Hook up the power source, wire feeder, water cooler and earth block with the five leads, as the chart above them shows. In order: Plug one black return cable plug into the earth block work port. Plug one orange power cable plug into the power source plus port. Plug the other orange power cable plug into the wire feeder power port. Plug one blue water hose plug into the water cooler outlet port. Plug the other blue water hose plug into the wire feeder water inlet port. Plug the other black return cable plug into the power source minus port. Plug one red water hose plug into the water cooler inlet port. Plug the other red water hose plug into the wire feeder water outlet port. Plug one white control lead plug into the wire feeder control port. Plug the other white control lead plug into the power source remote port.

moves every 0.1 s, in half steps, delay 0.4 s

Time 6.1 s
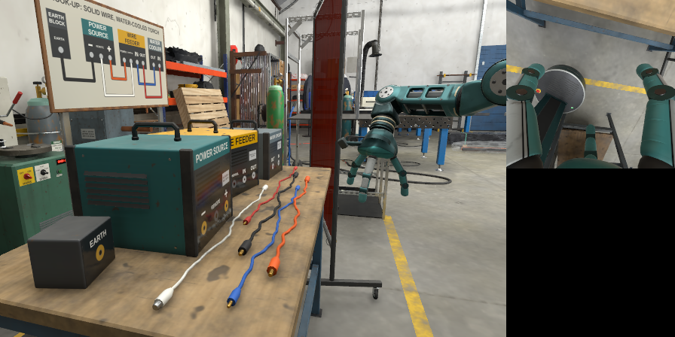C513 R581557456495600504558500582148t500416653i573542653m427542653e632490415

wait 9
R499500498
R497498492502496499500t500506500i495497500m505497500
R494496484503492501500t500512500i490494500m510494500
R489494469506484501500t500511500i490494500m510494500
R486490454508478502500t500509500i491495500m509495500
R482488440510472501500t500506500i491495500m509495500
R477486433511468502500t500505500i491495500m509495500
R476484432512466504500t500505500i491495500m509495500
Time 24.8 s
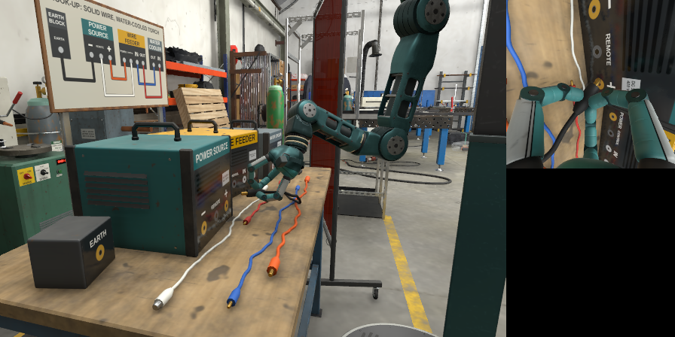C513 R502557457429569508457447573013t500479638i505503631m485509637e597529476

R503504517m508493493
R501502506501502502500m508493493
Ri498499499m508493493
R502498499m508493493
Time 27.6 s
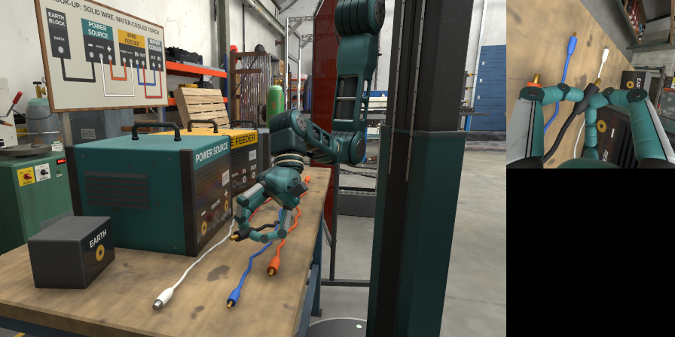C513 R496560394436568466424448539014t500479637i506504632m485509637e564530467

Rm511491490 B507501519
Rm511491490 B503501509
Rm511491490
Ri499499501m511490490
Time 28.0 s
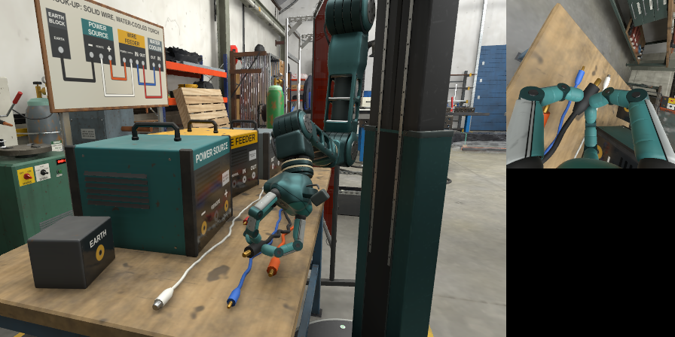C513 R501560380441568457419448528014t500479637i506504632m485509637e558530461

Rm511490490
Rm511490490
Rm511490490
Rt500511492m511490489
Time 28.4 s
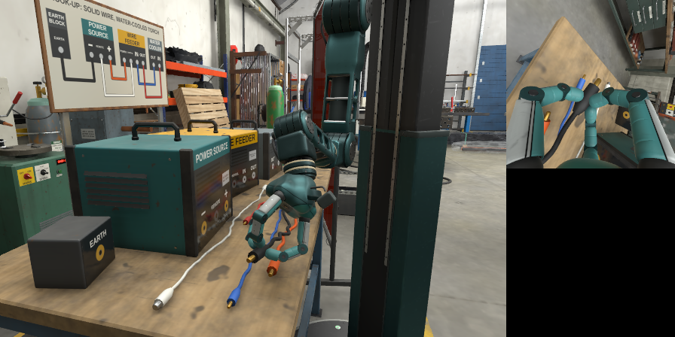C513 R502560377443568455418448525014t500479637i506504632m485509637e556530460

R499500502m511490489
Rm511490489
R500500500m511490489
R500500500i499500501m511490489 B500500500
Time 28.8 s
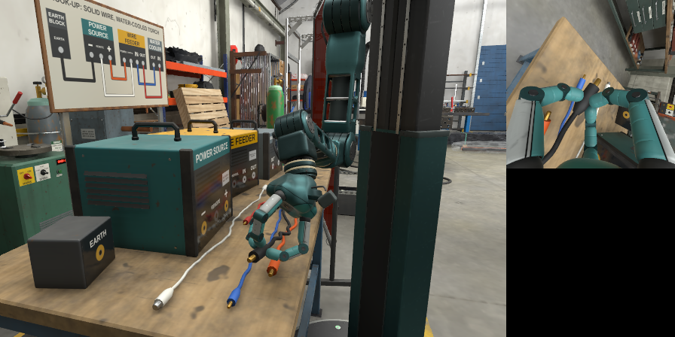C513 R502560377443568455418448525014t500479637i506504632m485509637e556530460

Rm511490489 E486504
Rm511490489 E459513
Rm511490489 E425524
Ri500500502m511490489 E396534
Rm512490489 E380539
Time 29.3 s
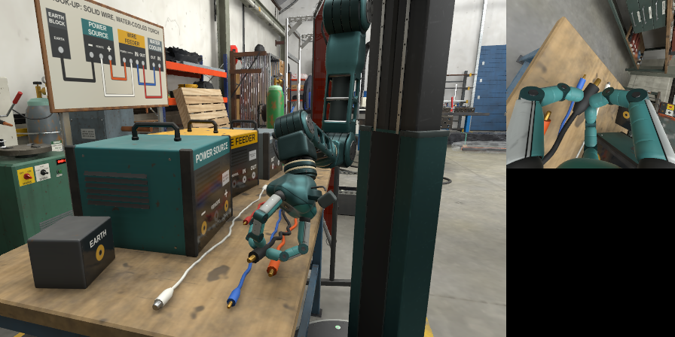C513 R502560377443568455418448525014t500479637i506504632m485509637e556530460

Rm512490489 E381538
Rm512490489 E400532
Rm512490489 E433522
Rm512490489
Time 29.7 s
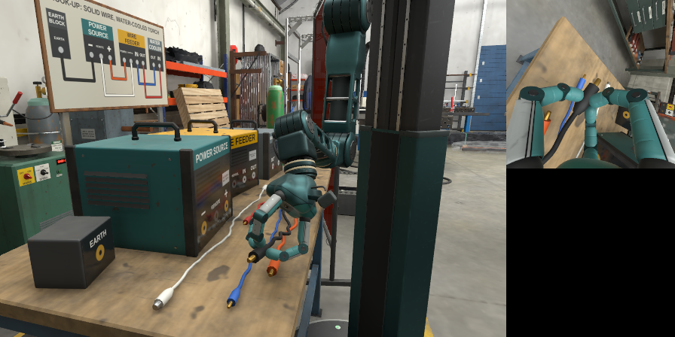C513 R502560377443568455418448525014t500479637i506504632m485509637e556530460

Rm512490489
Rm512490489
Rm512490489
Rm512490488
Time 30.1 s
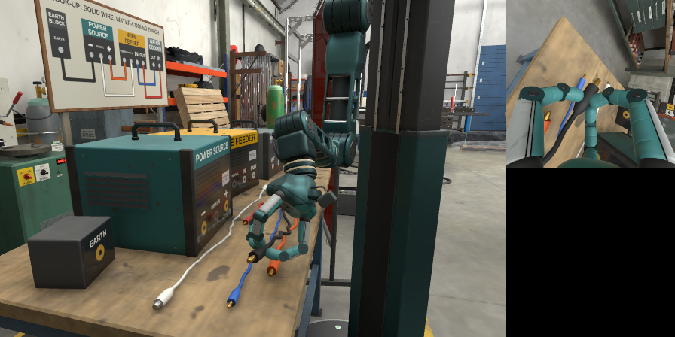C513 R502560377443568455418448525014t500479637i506504632m485509637e556530460

Rm512489488
Rm512489488
R496498501500504500500m512489488
R491496503500508500500m512489488
R481494506500514500500i501501502m512489488
R471494508498522501500m512489488
R461492511498530501500m512489488
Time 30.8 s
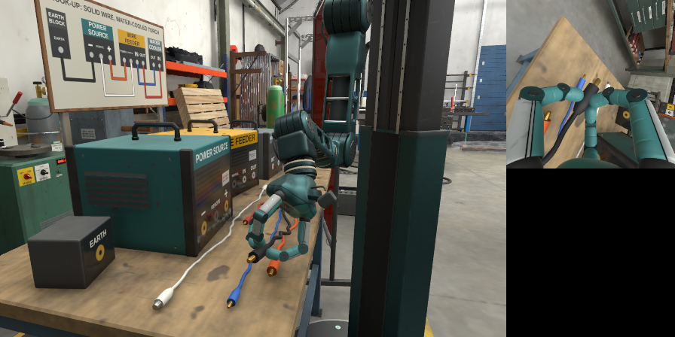C513 R502560377443568455418448525014t500479637i506504632m485509637e556530460

R454490513498534501500m512489488
R452488514498536501500m512489488
R450490514498538501500m512489488
R446490516498538501500i500500502m512489488
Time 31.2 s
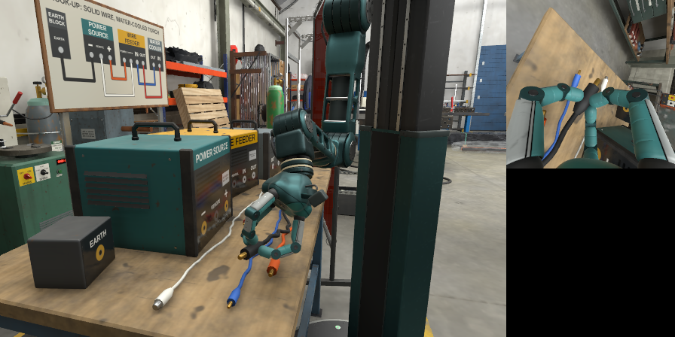C513 R498559378438568461422448534014t500479637i507504633m485509637e556530459

R441494519498538501500m512489488
R435496519498538501500m512489488
R431498521499538503500m512489488
R427498522497536503500m512489488
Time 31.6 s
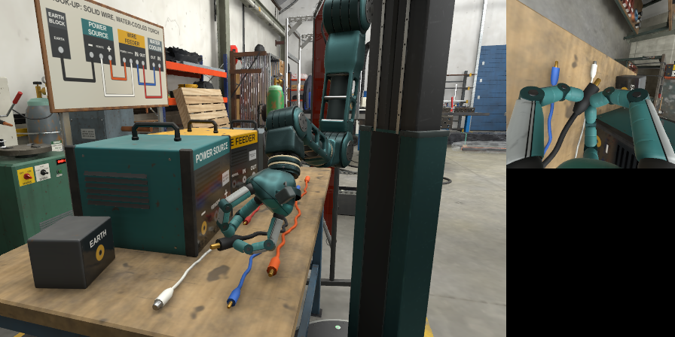C513 R487557382429567478434449555015t500479637i507504633m485509637e553530455

R425500523497536503500m512489488
R420504525497534503500m512489488
R414506526497532503500m512489488
R414512526499528503500m512489488
